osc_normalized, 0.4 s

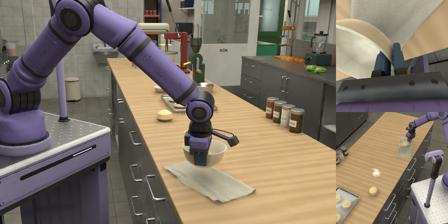R 873 98 992, -6 22 -97, 28 -93 -23, 9. Camera 1312 -804 1431, -51 82 -27, 85 53 1

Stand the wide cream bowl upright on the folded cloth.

[0.037, -0.036, -0.031, 0.000, 0.000, 0.000, 1.00]
